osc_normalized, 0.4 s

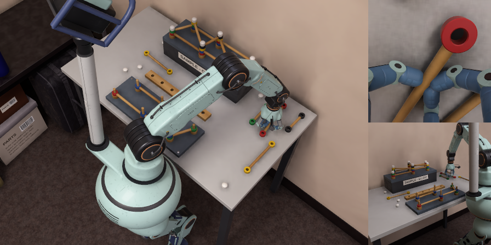R 526 -192 3, 0 -1 -100, -10 100 -1, 6, tips 0 -16 130, 6 5 129, -6 6 129. Base. Camera -475 -614 1576, 40 38 -83, 68 -74 -1

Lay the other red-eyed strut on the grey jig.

[-0.060, 0.026, 0.226, -0.001, -0.002, 0.055, 0.93, 0.000, 0.000, 0.000, -0.007, -0.010, 0.003, 0.006, -0.001, 0.004, 0.000, 0.000, 0.000]
